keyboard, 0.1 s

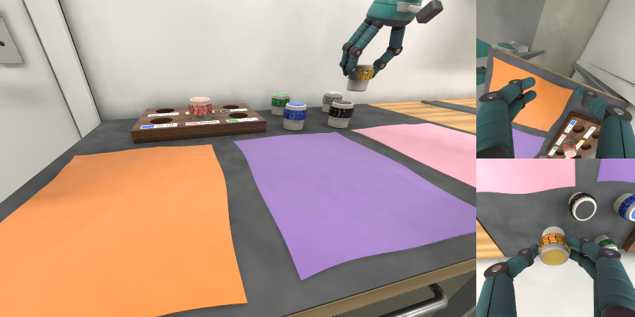R 278 29 469, -8 95 29, -98 -2 -22, 40, tips 0 -33 145, 12 25 147, -12 25 147. L -284 14 181, 0 100 0, -56 1 83, 61, tips 0 40 145, 12 -39 147, -12 -38 147. Base. Head -14 29. Camera 944, 0 48 88, 100 0 0

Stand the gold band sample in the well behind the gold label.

R> a19 r1 q1 x15
